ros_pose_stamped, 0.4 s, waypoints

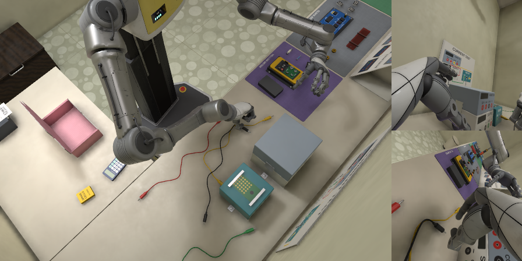R 524 -60 65, 36 -2 -93, 11 99 2, 10, tips 17 32 122, 18 70 124, 7 47 80, -11 43 71. L 652 157 166, -10 -95 -30, -68 29 -67, 104, tips 9 10 133, 25 -112 135, 6 -113 135, -11 -113 131. Camera 758 -590 1234, -30 30 -91, 81 59 -7
right_pose: {position: {x: 0.5237, y: -0.0595, z: 0.0651}, orientation: {x: 0.056, y: 0.981, z: -0.001, w: 0.184}}
right_gripper: {position: 0.0104}
right_thumb: {thumb_x: 0.0166, thumb_y: 0.0318, thumb_z: 0.1221}
right_index: {index_x: 0.0179, index_y: 0.0701, index_z: 0.1239}
right_middle: {middle_x: 0.0069, middle_y: 0.0467, middle_z: 0.0799}
right_ring: {ring_x: -0.0109, ring_y: 0.0431, ring_z: 0.0712}
left_pose: {position: {x: 0.6515, y: 0.1565, z: 0.1664}, orientation: {x: 0.270, y: -0.761, z: 0.532, w: 0.255}}
left_gripper: {position: 0.1037}
left_thumb: {thumb_x: 0.0088, thumb_y: 0.0099, thumb_z: 0.1331}
left_index: {index_x: 0.0249, index_y: -0.1124, index_z: 0.1349}
left_middle: {middle_x: 0.0065, middle_y: -0.1126, middle_z: 0.1353}
left_ring: {ring_x: -0.0114, ring_y: -0.1132, ring_z: 0.1313}

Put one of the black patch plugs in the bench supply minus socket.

right_pose: {position: {x: 0.5235, y: -0.0573, z: 0.0007}, orientation: {x: 0.028, y: 0.972, z: 0.008, w: 0.234}}
right_gripper: {position: 0.0107}
right_thumb: {thumb_x: 0.0167, thumb_y: 0.0313, thumb_z: 0.1221}
right_index: {index_x: 0.0181, index_y: 0.0700, index_z: 0.1238}
right_middle: {middle_x: 0.0069, middle_y: 0.0470, middle_z: 0.0798}
right_ring: {ring_x: -0.0110, ring_y: 0.0431, ring_z: 0.0706}
left_pose: {position: {x: 0.6516, y: 0.1564, z: 0.1665}, orientation: {x: 0.271, y: -0.761, z: 0.532, w: 0.255}}
left_middle: {middle_x: 0.0065, middle_y: -0.1125, middle_z: 0.1353}
